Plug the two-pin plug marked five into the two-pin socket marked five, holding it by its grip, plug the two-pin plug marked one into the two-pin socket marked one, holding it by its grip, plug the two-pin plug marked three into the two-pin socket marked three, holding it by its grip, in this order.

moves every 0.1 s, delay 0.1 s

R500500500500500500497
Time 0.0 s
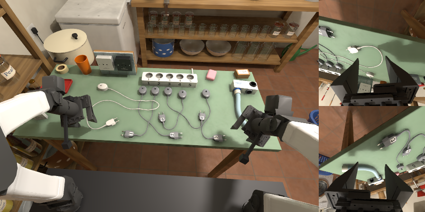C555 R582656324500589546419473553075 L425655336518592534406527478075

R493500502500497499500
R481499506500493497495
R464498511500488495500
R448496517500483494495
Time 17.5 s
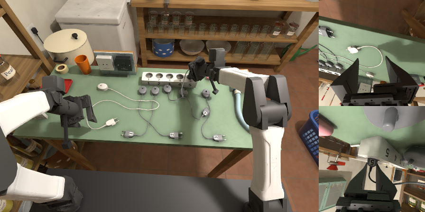C555 R543656411446553565429513431025 L425655336518592534406527478075

hold
R501495499499500500500
hold
hold
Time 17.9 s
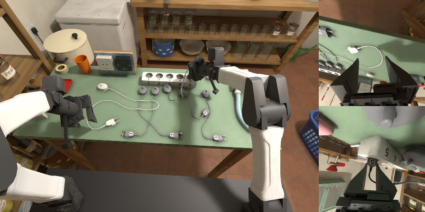C555 R543656410447555565429513431025 L425655336518592534406527478075

hold
hold
hold
hold
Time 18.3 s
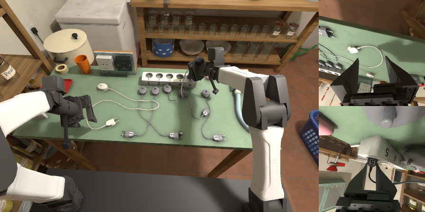C555 R543656410447555565429513431025 L425655336518592534406527478075

hold
R500503495497500500516
R502509491494500500500
R507503487
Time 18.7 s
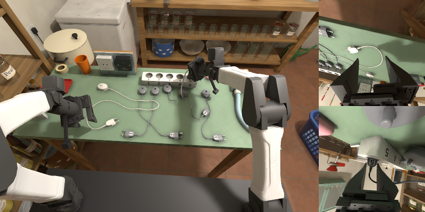C555 R544657410447556564429512431040 L425655336518592534406527478075

R506490484
R509475477
R509465470498498500500
R494471462496495499500
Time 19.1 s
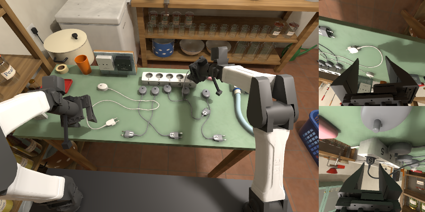C555 R546651403447558562429510430041 L425655336518592534406527478075

R475483455494492497503
R459495452492490496500
R447502449491488495500
R443505449491486495500
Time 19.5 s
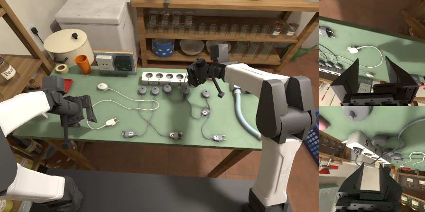C555 R535647388443564551438507422044 L425655336518592534406527478075

R444507450491486494503
R446507451491487493500
R445506451492487492500
R445506450493487492500
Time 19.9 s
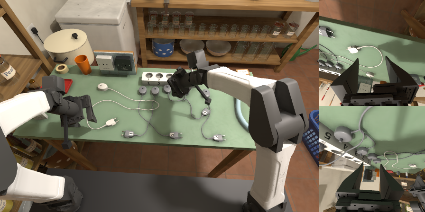C555 R516651371441573534452502413047 L425655336518592534406527478075

R443504451494486492503
R444503453494486492500
R446503455494486492500
R447506453494487491500
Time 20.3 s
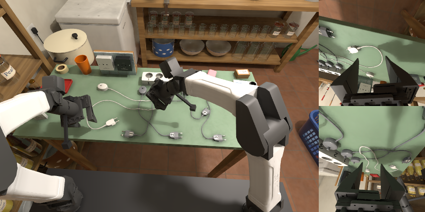C555 R496651355444580519467499406050 L425655336518592534406527478075

R447509451494487490503
R447511450494487490500
R449513452495487490500
R455518458497490492500
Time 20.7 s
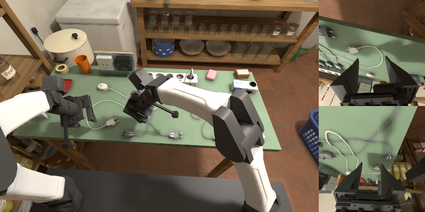C555 R478654339451587505482496402053 L425655336518592534406527478075

R462523465498493494500
R472525474
R481523482
R489515491
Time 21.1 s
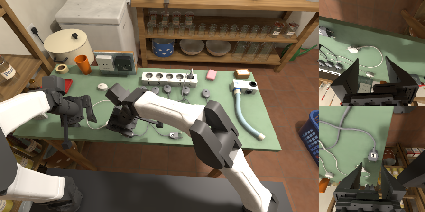C555 R467662329455589501488495401053 L425655336518592534406527478075

R493507497
hold
hold
R499504505501499503500
R500508508501498505500
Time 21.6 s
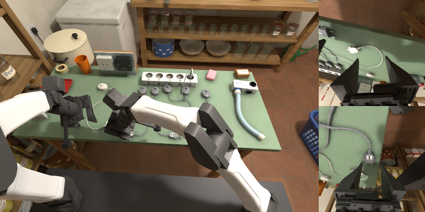C555 R466663328455589500488494401053 L425655336518592534406527478075

R501511507501498505500
R503509505500498504500
R502503504
hold
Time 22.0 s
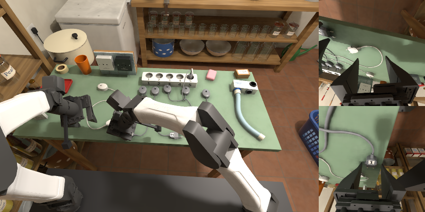C555 R467667330451587499491494401053 L425655336518592534406527478075

hold
R500496503501500501460
R500496503501500501460
R500496502501500502460
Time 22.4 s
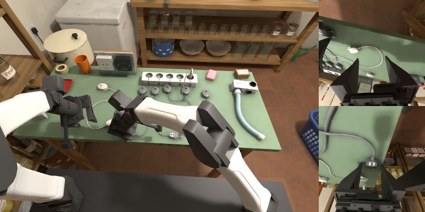C555 R467668331451587499491494401036 L425655336518592534406527478075

R499496501501500502490
R499497501501500501490
R500497502500500501490
R500496503
hold
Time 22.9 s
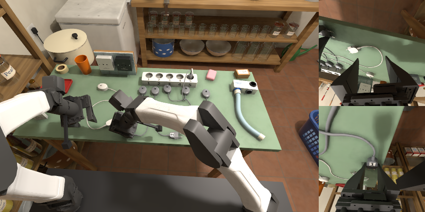C555 R467668330450587499491494401034 L425655336518592534406527478075

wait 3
R498483501
R498470502499503501500
R502463509491514502500
R505465514482525503500 L501499500500501500497
